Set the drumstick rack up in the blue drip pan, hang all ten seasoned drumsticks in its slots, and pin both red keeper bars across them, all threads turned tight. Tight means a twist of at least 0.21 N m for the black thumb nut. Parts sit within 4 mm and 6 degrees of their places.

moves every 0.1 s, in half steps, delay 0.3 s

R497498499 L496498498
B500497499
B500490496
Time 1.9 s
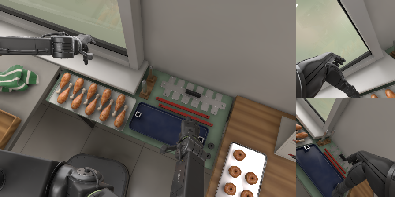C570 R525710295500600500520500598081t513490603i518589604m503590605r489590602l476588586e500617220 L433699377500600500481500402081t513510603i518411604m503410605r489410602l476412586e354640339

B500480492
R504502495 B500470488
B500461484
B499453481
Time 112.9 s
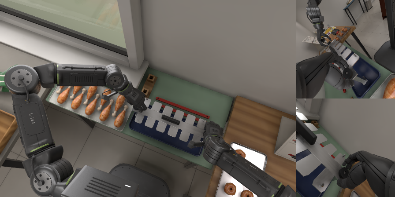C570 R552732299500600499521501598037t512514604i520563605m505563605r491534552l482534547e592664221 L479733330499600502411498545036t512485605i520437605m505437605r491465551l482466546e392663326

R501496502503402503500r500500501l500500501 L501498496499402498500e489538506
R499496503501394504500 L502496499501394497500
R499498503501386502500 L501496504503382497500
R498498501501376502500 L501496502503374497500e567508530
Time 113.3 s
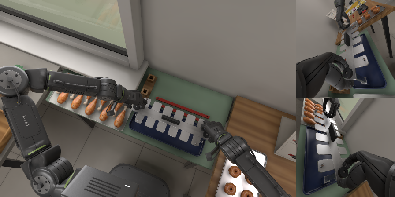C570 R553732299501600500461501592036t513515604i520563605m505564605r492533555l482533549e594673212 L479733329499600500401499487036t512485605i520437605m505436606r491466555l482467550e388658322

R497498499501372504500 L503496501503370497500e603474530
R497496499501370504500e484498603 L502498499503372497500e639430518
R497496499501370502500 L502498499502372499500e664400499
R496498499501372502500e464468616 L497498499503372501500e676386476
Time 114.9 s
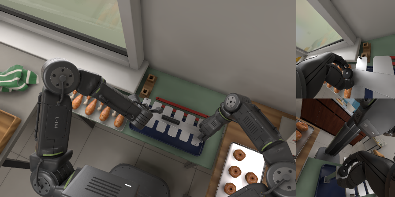C570 R553732299499600500420499439035t513515604i520563605m505563605r492533555l482533550e582658250 L480732329500600501538501408035t513484605i520438605m505437606r491466555l482467550e433640320

R497500499500540500500i499493499m500494498r500500497e524526466 L499500498500540500500t501493498i499504499m500503498r500500499
R497500499502572499500t501509498m500495499l501500498e542548433 L498500501500572500500t501487497i499506499m500504498r500500497l500500498e442502509
R497500499502604499500t502510497m500494498r500500498l500500498e551564402 L497500499500604500500t500485496i499507498m500506498l501500498e391530527
R497500499500626500500t502512497i499494499r500500498l500500498e550568381 L497498499500626500500t500485496i499507498m500506498e341568542
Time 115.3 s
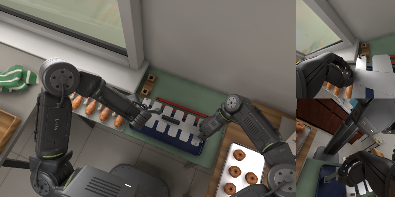C570 R553732299499600500417499445024t513522604i520559605m505559605r492534554l482533549e583658249 L480732330500600501532501405025t513480605i520443606m505443606r491466555l482467550e433637318

R497498499500636500500t502514496i499493498m499494498r500500498l500500498 L497498497500636500500t500483495i499508498m500507498r500500498l501499498e314602538
R497498499501640502500t502516495i499492498m499493498r500500498 L496498499499638498500t500482494i499509497m500508497r500500498e313618522
R497498499503638501500r500500498l500501498e515522396 L494500502501638497500r500500498l500500498e336612501
R499498498503630501500t502518495i499491498m500491498r500501498 L494500502501632497500r500500498l500500498e374592490
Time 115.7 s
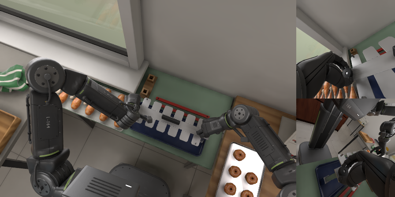C570 R553732299500600500400500492023t512522604i520558605m506558604r492534551l482533546e591667235 L480732329499600500482500402022t513478604i520444605m505443605r491466553l482467548e419640321

R497498499503622501500e504524437 L496498501501624497500r500500498e426552487
R497498499503612501500e503526459 L498498501501614497500e473510490
R496500499503606501500e504532475 L499498504501606496500r500499498l500499498
R498498501503604501500r500501499l500501499 L501498504501600496500
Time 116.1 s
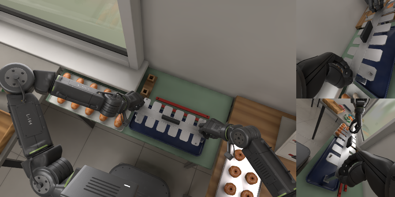C570 R553732299501600500424501565022t512523604i520558605m505558605r492534549l482534544e594671217 L479733329498600500417498444022t513477604i520444605m505443605r491466550l482467546e392658324

R498498501502612499500 L501498504499608496500
R499498503502622499500 L500498500497620499500
R499498503502632499500e493478597 L499498498497632499500i499509498r500499499e558560535
R497500503502634499500e476438633 L501498497497636499500
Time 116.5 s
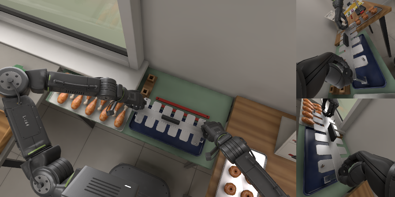C570 R553732299500600500477501597022t512523604i520557605m505557605r492535548l482534544e594675212 L479733330499600502400499504022t513478604i520444605m505443605r492465548l482466543e388661323

R496500501499636498500t504518494r499501499e442368664 L501498497496636499500
R500500500499636496500e401326673 L501498497496638499500e613502529
R506496498499614492500e396346639 L499496498496612499500e601484518
R508496497499572492500 L501496497498570501500
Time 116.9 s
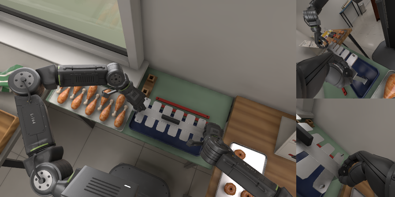C570 R552732299499600500547501588022t511522604i520557605m505557605r492535547l482535543e593672225 L479733330500600502427498568022t513478604i520444605m505443605r492464547l482465543e395671328

hold
hold
hold
hold
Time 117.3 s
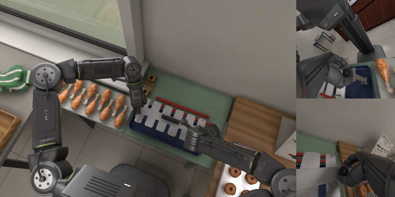C570 R552732300499600501589500546022t511523604i520557605m505557605r491536547l482535543e580649247 L479733330501600500480500598022t513478604i520444605m505443605r492464547l482465543e410670332

hold
hold
L499496496
hold
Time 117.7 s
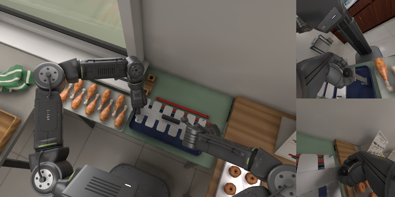C570 R553732299501600500592499538022t512523604i520557605m505557605r491536547l482535543e578648249 L480733330501600500487500599022t513478604i520444605m505443605r492464547l482465543e412670332

Rt504518495
L501496497
hold
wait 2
Rt503513496i499494498m500494497e493490504 L499496496t499488497i499506498m500506498
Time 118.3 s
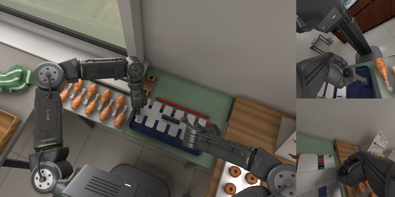C570 R553732299501600500592499538022t513523604i520557605m505557605r491536547l482535543e578648249 L480732330501600500487500599022t513478604i520444605m505443605r492464547l482465543e412670332

R499498498500498500500t501504499i500498499m500498499e489484506 L499496496500496500500t500496499i500502499m500502499e502488499
R499500498500494500500t500499500i500501500m500501500e490478501 L499496496500492500500t500501500i500499500m500499500
R499498498500482500500t500499500i500501500m500501500e494482494 L499496498500482500500t500501500i500498500m500498500
R499500498500448500500t500499500i500502500m500502500 L497498499502448499500t500501500i500498500m500498500
R499500498500412500500t500498500i500502500m500503500e552530419 L499498498502412499500t500502500i500497500m500498500e432488485
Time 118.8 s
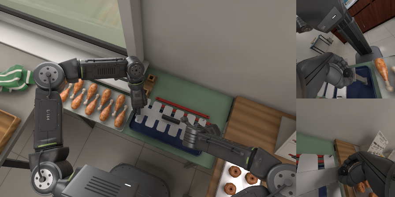C570 R553732299501600500592499538022t513522604i520557605m505557605r491536547l482535543e578647249 L480732330501600500487500599022t513478604i520444605m505443605r492464547l482465543e412669332

R499500498501386502500t500494500i500505500m500505500r500500501l500500501e582578377 L497498497499386498500t500505500i500495500m500495500r500500501l500500501
R499498496503376501500t500494500r500499503l500499503e590616351 L499498496499376498500l500501503
R501498496503372501500t500496500m500502500r500498506l500499502e573630350 L499498498499372498500r500502505e415480468
R503498497504374499500t500499500r500500504l501499504e548622367 L499498498499372498500r500501503l501501504e428482470
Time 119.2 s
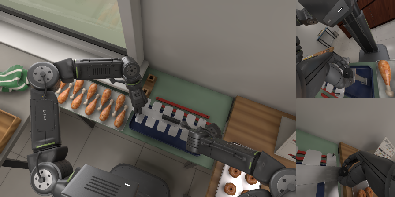C570 R553732300501600499585500553027t513520604i520559605m505559605r491536547l482535543e580646244 L480732330500600501470499595027t513480604i520441605m506441605r492464547l482465543e406667331

R504498499504382499500r500500502l500500503e527596400 L499498498499382496500r500502504l500500503
R504498499504394501500r500500502e513568434 L499498498501394496500r500501503e481446475
R504498499504402501500 L499498496499404496500l500500501e492456482
R504498499503404503500l501500501 L499498492499408498500r500500502l500500501e487500494
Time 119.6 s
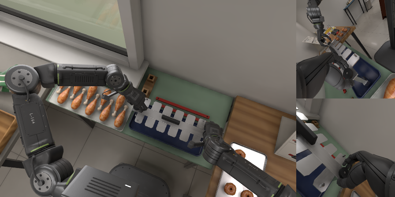C570 R552733299500600499521501598037t513515604i520564605m505564605r491534552l482534546e592664221 L480732330499600502411498545036t513485604i520437605m506436605r492466551l482467546e393663326

R503496501503404503500r500500502 L500498494499404498500e485536505
R501496502501398502500 L500496500501394497500
R499498503501386502500l500500501 L501496504502384495500r500500501l501501501
R498498501501376502500l500499501 L501496504503376497500e561510530
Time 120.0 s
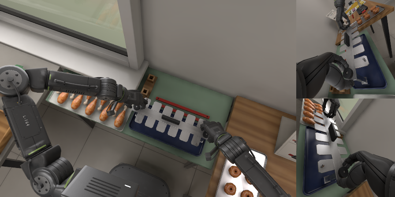C570 R553733299501600500462501593036t513515604i520564605m505564605r491534553l481534548e594673213 L479733329499600501401499488036t513485604i520437605m506436605r492467554l482467549e389657322

R497498499501372504500 L503496501503372497500e598488532
R497496499501370504500 L502496499502370499500e632448522
R496496499501370502500e478494609 L501498497502370499500e658414505
R496498499501370502500e466472617 L499498498503370501500e673392481
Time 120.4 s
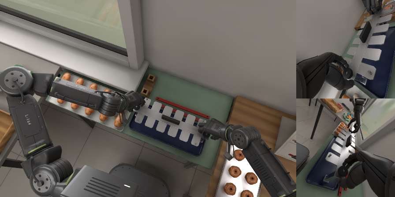C570 R553733299501600500415501553036t513515604i520564605m505564605r491534555l482534549e594673220 L479732329499600500427499432036t513485604i520437605m506436605r492467555l482467550e392663325

R494500500500370500500e439414631 L497498499503370503500e675390457
R497498499499396498500e431394613 L496496499503396503500e639412450
R502494499499438496500 L496494499503434503500
hold
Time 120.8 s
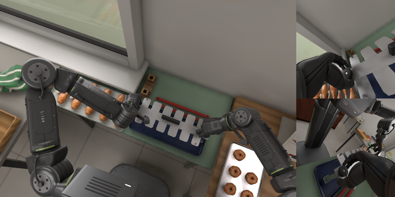C570 R553733299499600501400499490036t513515604i520564605m505564605r491534555l482533550e591672236 L480732329501600499483499401036t513485604i520437605m506436605r492467555l482467550e414652327

hold
hold
L498500501
hold
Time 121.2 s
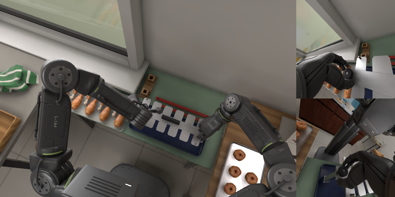C570 R553732300498600500420499440036t513515604i520564605m505564605r491534555l482533550e583659250 L480732329500600501538500407036t513485604i520437605m506436605r492467555l482467550e432641321

hold
L496502499
hold
R497500499
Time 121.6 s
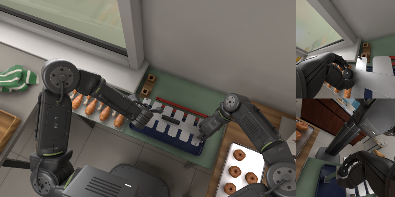C570 R553732299499600500420499440036t513515604i520564605m505564605r491534555l482533550e582659250 L480732329499600501538501408036t513485604i520437605m506436605r492467555l482467550e432641321

hold
hold
hold
R497498497500502500500t500503500i500497500m500497500 L497500499500502500500t500497500i500503500m500503500e501494497
R497498497500504500500t500509500i500491500m500491500 L498500501500504500500t500491500i500509500m500509500e506488492
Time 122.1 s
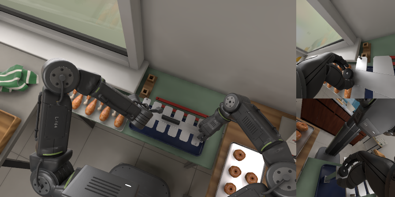C570 R553733300499600500420499440036t513515604i520564605m505564605r491534555l482533550e582659250 L480732329499600501538501408036t513485604i520437605m506436605r492467555l482467550e432641321

R497498499500506500500t500503500i499499500m500499500 L498498501500508500500t500497500i499501500m500501500e506482487
R497498499500512500500t500509498i499496499m500496499r500500499l501500499 L497498499500512500500t500491499i499503500m500504499r500499499l500500499e504482488
R497498499500522500500t501514496i499494498m500494497r500500498l501500498e513512483 L497498499500524500500t501486496i499505498m499505497r500500497l500500498
R497498499500540500500t502519495i499490498m500490497e524524466 L497500499500540500500t501482495i499509498m499508497
R497498497500572500500r500500498l501500498e542546433 L497500499500572500500l501500498e442502509
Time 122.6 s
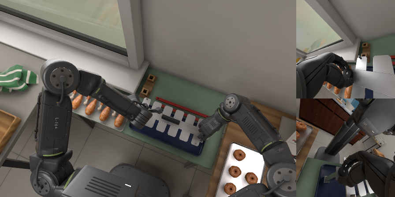C570 R553733299499600500419499441027t513520604i520560605m505559605r491534555l482533550e583659250 L480732330499600500536501407027t513480605i520441605m506440605r492467555l482467550e433640320

R497498497502604499500i499491498r500500498l500500498e551556402 L497498499500604500500t500483495i499509498m500508498r500500498l501499498e392528524
R499498496502626499500i499491498r500500498e548560382 L497498497499626498500i499509498r500500498e342568537
R497496499502636499500r500500498l500500498e538550377 L497498497499636498500r500500498l500500498e315602534
R497498499501640502500r500500498 L496500499501638497500r500500498l500500498e316622519
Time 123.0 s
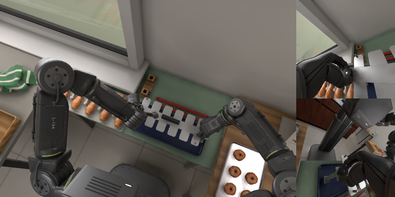C570 R553733299500600500406499466022t512523604i520558605m506557605r491534553l483533547e586662245 L480733330499600500509500400022t514477604i520442605m504442604r492467553l483467547e430638319

R497498499503640501500e515522396 L496500501501638497500e337612499
R497498499503632501500m499493498r500501498l500501498 L494500502501632497500r500499498l500500498e375594488
R497498497503624503500e504520437 L496500501501626497500e425552485
R496498499503616503500e503526459 L497498503501618497500e463528491
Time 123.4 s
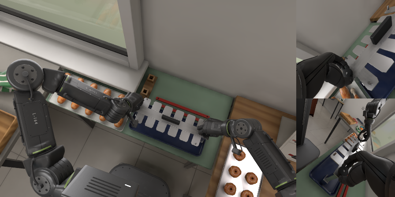C570 R553733299501600500409501541022t512523604i520557605m506557604r492534550l482533545e593670225 L480733329499600500437499422022t513477604i520443605m505443604r492467550l482467545e403650325

R496498499503612501500r500501498l500501499 L499498504501612496500
R496498501502610499500 L501498504499608496500r499499499l500499500
R496498501504618499500 L501498502499616496500
R497496503504628499500e497484573 L500498500497628499500
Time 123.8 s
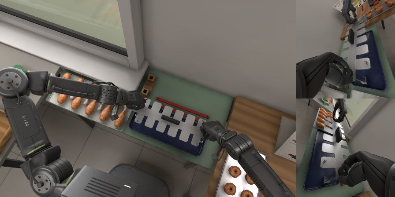C570 R553733299501600499451501587022t512523604i520558605m505557605r492535549l482534544e594673213 L479733329498600501403498476022t514477604i520443605m505443604r492466549l482467544e387661323

R497496503504632499500t504517495r500501499e489472605 L499498498497634497500
R495498504502632499500e471430637 L501498497497632497500
R494498502499632498500e435368662 L501498496497632499500t498483495r500499499l500499499e600518531
R500496500499632496500e396334667 L501498496498632501500e615484526
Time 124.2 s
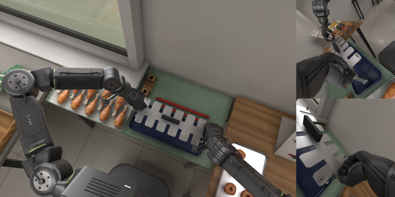C570 R552733299500600499516501599022t512523604i520558605m505557605r492536547l482535543e594674217 L479733330499600502408498540022t514477604i520443605m505443604r491465548l482466543e389669326

R504496499499604492500e400362627 L499498496498604501500e598470519
R506494498499562492500
hold
hold
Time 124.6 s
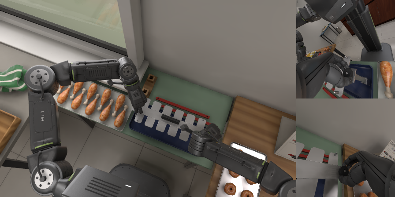C570 R552733299498600500579502561022t511523604i520558605m505557605r492536547l482535543e587657240 L479733330501600501461499592022t513478604i520443605m505443604r491464547l482465543e404673331

hold
hold
hold
L499498498
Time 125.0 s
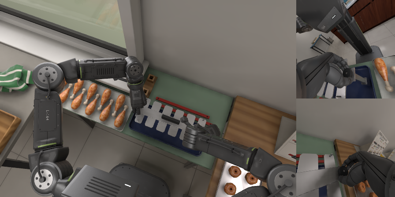C570 R552732299500600500592500538022t513523604i520558605m505556605r492536547l482535543e578648249 L479733330501600500487500599022t512477604i520443605m505442605r491464547l482465542e411670332

L501496497
L501496497500502500500
hold
Lt501483494
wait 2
Rt502511497i499494498m500496498e493490504 L501498496500498500500t500489497i499505499m500505499
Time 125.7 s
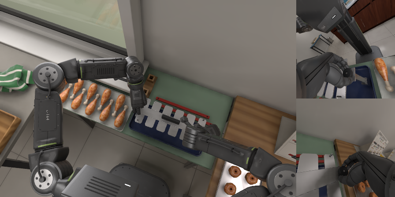C570 R552732299501600500592499538022t513523604i520558605m505556605r492536547l482535543e578648249 L479733330501600500487500599022t512477604i520443605m505442605r491464547l482465542e411670332

R500498500500498500500t500502500i500499500m500499500 Lt500498500i500501500m500501500e504490499
R502498499499492498500t500499500i500501500m500501500e494486500 L499498496500492500500t500501500i500499500m500499500
R502498499499482498500t500499500i500502500m500502500e501492491 L499498498500482500500t500501500i500499500m500498500
R501500497500448500500t500499500i500502500m500502500 L499498498500448500500t499501500i500498500m500498500
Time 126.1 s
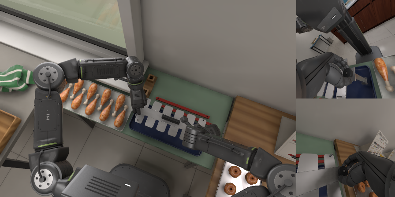C570 R552732299501600500592499538022t513523604i520558605m505557605r492536547l482535543e578648249 L480733330501600500487500599022t512477604i520443605m505442605r491464547l482465542e411670332

R499500498500412500500t501499500i500503500m500503500 L499498498500412500500t500502500i500497500m500497500e432490485
R499500496500386500500t501495500i500504500m500505500r500499502l500499502e575566379 L499498496500386500500t500505500i500495500m500496500r500500501l500501502
R498498494500374500500t500494500r500499503l500499503e584606355 L499498496500374500500m500496500r500501503
R501498496500372500500t500496500r500498506l501498503e574632352 L499498496499372498500i500498500m500498500r500503504l501502505e419472468
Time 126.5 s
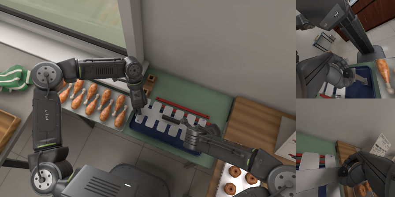C570 R553732300501600500590499544026t512520605i520559605m505558605r492536547l482535543e578646247 L480733329501600500481500598026t512480604i520441605m505441605r491464547l482465542e409668331

R505498496502374499500t500499500r500500504l501499504e548622369 L499498498501372497500r500501505l500500503e428476468
R506498498504384501500r500500503e526596398 L499498498501384496500l500500502
R504498499504394501500r500500502l500500503e513568432 L499496498501394496500r500499503l500500501e479450476
R502498499505402502500 L499496496499404496500r500500502l500500501e494458483
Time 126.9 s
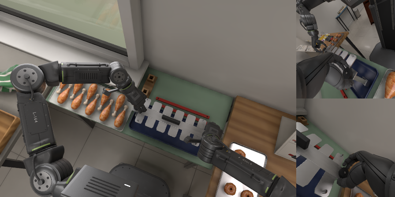C570 R552733299500600499538501592036t513515605i520563605m505563605r492535550l482533545e591659226 L480733329499600501421499561035t512484604i520436605m505436605r491466550l482466545e396664327

R502498499503404503500r500500501 L500498494499406496500l500500501e485502494
R501498502503402501500r500500501l500500501 L500498494499404498500r500500501l500500501e485538505
R501498502501396502500 L500498500501396497500r500500501
R498496501501386502500r500499501 L501496504503384497500l501500501
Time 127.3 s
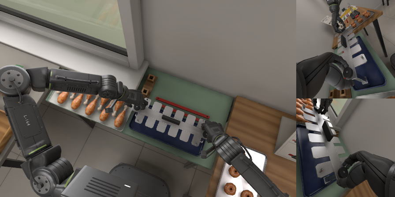C570 R552733299501600499476501597036t513515605i520563605m505563605r492535554l482533549e594672213 L479733330499600502400499501036t512484604i520436605m505436605r491466554l482466548e390657323

R498496501501378502500 L501496504503376497500e565512530
R497496499501372504500 L503496501503370497500e600478531
R498498501501370504500e485496604 L502496499501370497500e636436519
R496498499501370502500 L501498497502370499500l500501501e663406501
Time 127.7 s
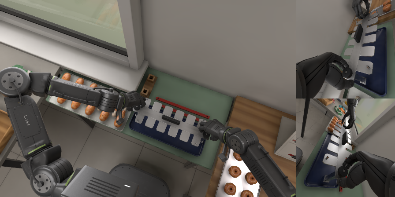C570 R553733299501600500432501573036t513515605i520563605m505563605r492535555l482533550e594673217 L479733329498600500412499453036t512484604i520436605m505436605r491466555l481466549e389663324

R496498499501370502500e466472617 L497498499503370501500e676386476
R493500498498370501500e439416631 L496496499503370503500e676388452
R497498499497396499500e429396615 L496494499503396503500e641414448
R502494499499438498500 L496494499503436503500
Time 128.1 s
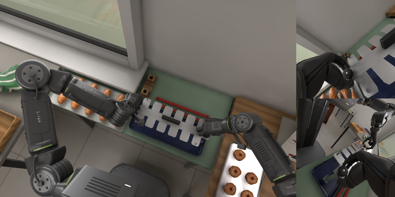C570 R553733300499600501400499500036t513515605i520563605m505563605r492534555l482533550e592673232 L480733329501600499474499403036t512484604i520436605m505436605r492466555l482467549e408656328

L496496499501472502500
hold
R499498498499498498500
hold
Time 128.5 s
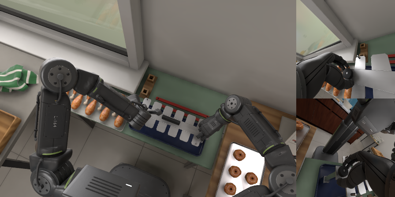C570 R552733300498600500417498444036t513515605i520563605m505563605r492534555l482533550e583660249 L480733329500600500531500405036t512484604i520436605m505436605r492466555l482467550e431641321

hold
hold
L497500499
L496500499
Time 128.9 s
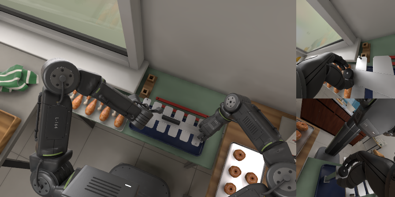C570 R553732299498600500420499439036t513515605i520563605m505563605r492534555l482533550e583659250 L480732329500600500538500407036t512484604i520436605m505436605r492466555l482467550e433640320

hold
hold
hold
Rt500501500 Lt500499500
R497500497500502500500t500506500i500494500m501494500 Lt500495500i500506500m501506500e508492493
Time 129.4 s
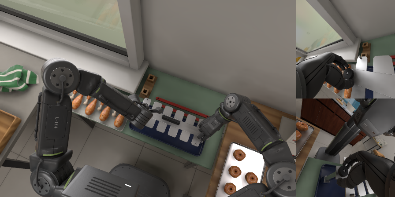C570 R553732300499600500421499439036t513515605i520563605m505563605r492534555l482533550e582659250 L480732329500600500538500407036t512484604i520436605m505436605r492466555l482467550e433640320

R497500497500504500500t500508500i500492500m501492500 L499500498500504500500i500510500m501511500
R497500497500508500500t500506499i500498500m500498500 L499500498500506500500t500495500i500505500m500505500
R499498498500512500500t501510497i499497499m500497498r500500498l500500498 L499500498500512500500t500496500i500505500m500505500e501494496
R497498499500522500500t501514495i499495498m499495497l501500498e511510483 L499500498500522500500i500503499m500501499
R497498499500540500500t501513497i499493498r500500497e522524467 L500500500500538500500t501490497i499507498m500505498r500500498l500500499
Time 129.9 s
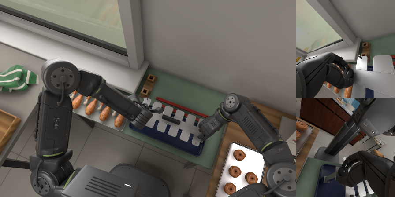C570 R553733299499600500420499440025t513520605i520558605m506558605r492534555l482533550e583659250 L480733329500600500537500407025t512481604i520443606m506443605r492466555l482467550e433639320

R497498499499572498500t501513497i499491498m500493498l501501498e541546433 L499500498500564500500t502482495i499510497m499508497l501500498
R497498497499604498500i499491498r500500498e549558403 L499498498500588500500t502481494r500500497e424506511
R499498496502626499500t502515496i499491498m500494499r500500498l500500498e548558382 L497498497500604500500i499512497m500509497l501499498e385536529
R499498498502636499500t502517495i499490498m500493499r500500498l500500498e538550377 L499498496500610500500r500500498l501500498e354570537
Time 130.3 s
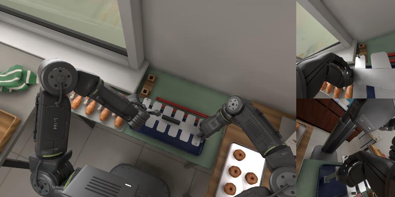C570 R553733299499600500413499450022t513523603i520559605m505558604r492534553l482533548e584660247 L480733329499600500527500404023t512480605i520443605m505444605r492466555l482467550e432638319

R499498498503640501500i499491498r500500498 L497498499501612497500r500500498l500500498e342594531
R497498499503640501500r500500498l500500498e515522396 L497498499501612497500r500500498l500500498e343602516
R497498499503638501500t503518495r500501498 L497498499501610497500e367596501
R497500497503634501500e504524437 L497500499502608499500t502481494r500500498l500500498e394582492
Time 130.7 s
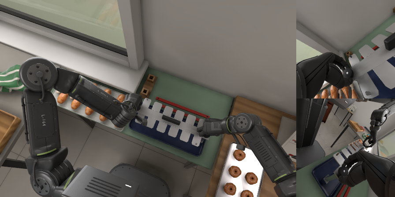C570 R553733299501600500402501522021t512523604i520557605m505556604r492534550l482533545e592669230 L480733329499600500465500406021t512478604i521444605m505445605r492466552l483467547e416642323

R497500499503632503500 L498500501502608499500e422566489
R497500499503632501500 L498500501500608500500e448542490
R498498501504634501500t505517495r499501499l500501499 L498498501499608498500r500499498l500499499e473536496
R499498503504638499500 L498498501499610498500
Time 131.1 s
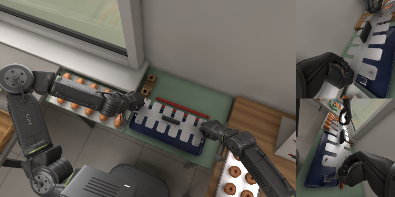C570 R553733299502600499447502585021t511523604i521557605m505556605r492535548l482533544e594672215 L480733329499600501416500445021t512479604i521444606m506446605r492466550l482467545e393658324

R499498503504638499500 L500498500499608498500
R497498503502634499500e478454628 L499498498497608499500
R495500504502632499500e444386657 L499498496497608499500
R499498503499634496500e402336671 L499498496497610499500
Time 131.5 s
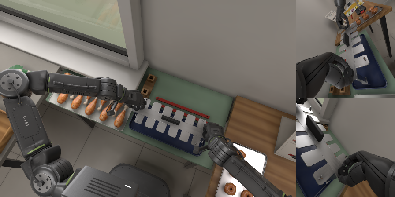C570 R553733299500600499521501598021t512523604i521557605m506556605r491535547l482534543e594673216 L480733330499600502400499504021t513478604i521444606m506445605r492465548l482466543e386665323

R504496501500612494500t508518494i498492498m499493497r500501499l500501500e397350639 L499498496497590499500
R506496500499572492500 L497498497497556499500
R504496499t512518494m499492497
hold
